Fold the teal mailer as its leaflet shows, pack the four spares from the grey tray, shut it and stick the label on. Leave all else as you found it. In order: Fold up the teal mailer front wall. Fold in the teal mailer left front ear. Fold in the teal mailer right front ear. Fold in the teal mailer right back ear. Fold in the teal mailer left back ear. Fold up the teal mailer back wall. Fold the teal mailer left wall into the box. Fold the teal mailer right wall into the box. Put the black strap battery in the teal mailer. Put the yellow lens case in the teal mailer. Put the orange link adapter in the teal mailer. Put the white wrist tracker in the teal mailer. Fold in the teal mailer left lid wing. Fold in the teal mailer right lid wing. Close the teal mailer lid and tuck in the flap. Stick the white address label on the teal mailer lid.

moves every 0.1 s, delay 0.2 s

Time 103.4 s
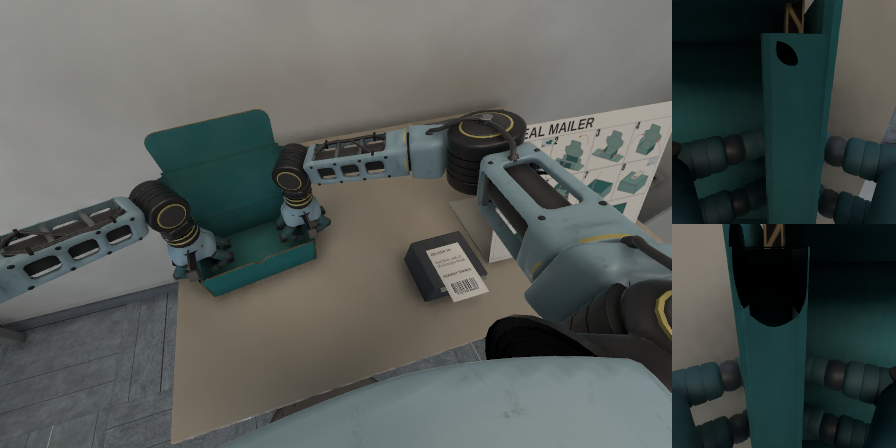C555 R481639340500600501408500460005t519489607i519510606m481510606r481489606e552560321 L428639316500600499408499460004t519511607i519490608m481490608r481511607e389561256 E480554

R526500505 L528501504
R522500504500499500500t500502499i500497498m500497498r500504498 L524501503500499499500t500497499i500504497m500504497r500495498
R515500502t500501500i500499500m500499500r500501500 Lt500499500i500501500m500501500r500499500
Rt500498500i500502500m500502500r500498500 L509501500t500502500i500498500m500498500r500502500
Rt500496500i500504500m500504500r500496500 Lt500504500i500496500m500496500r500504500
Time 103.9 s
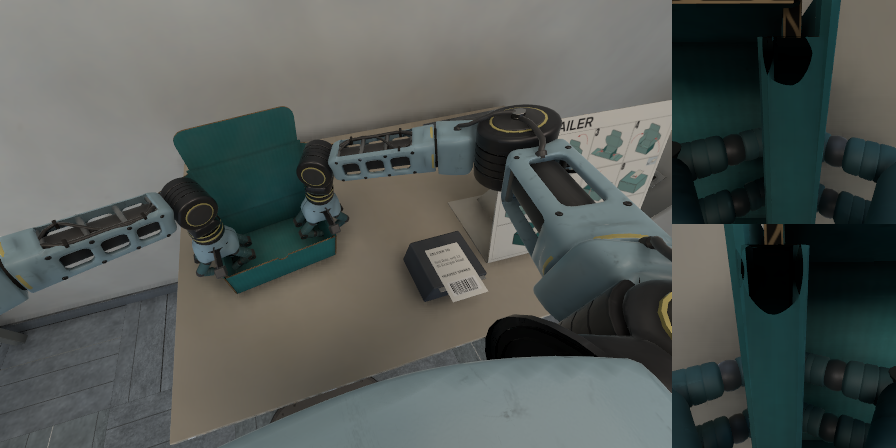C555 R491639342500600500409500459005t519488607i519510606m481510607r481489606e561559321 L439639318499600500409499459005t519511607i519490608m481490608r481511607e394562261 E480554

Rt500492500i500509500m500509500r500492500 Lt500508500i500491500m500491500r500508500
Rt500491501i500510501m500510501r500489501 Lt500512500i500489500m500489500r500512500
Rr500492501 Lt500508501r500509501
Ri500505501m500505501r500496501 Li500495500m500495500r500504501
Ri500503501r500499501
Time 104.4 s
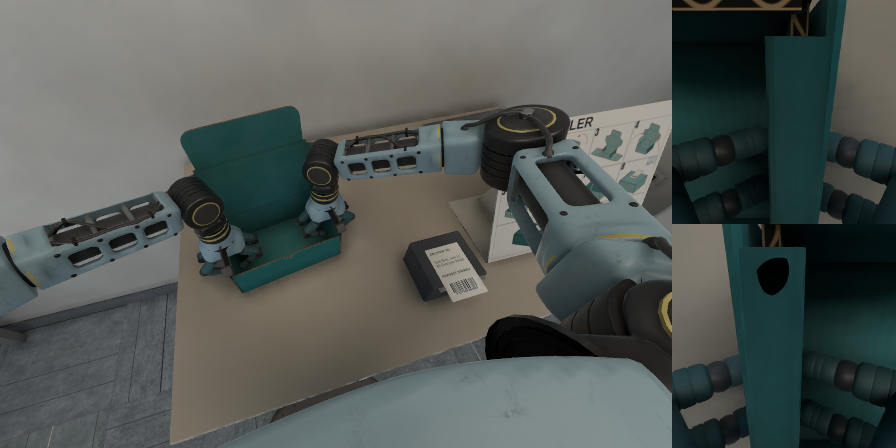C555 R493639342500600500409500458021t519481608i519518607m481518608r481481607e562559321 L441639318500600500409500459021t519519608i519482609m481482609r481519608e395563262 E480554

Rt500499501
Ri500501501m500501501
Rr500500501
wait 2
R501485500 L499487499
R501469500 L499472499e496484500
R502451500e508476501 L499455499
R505443498 L498447497
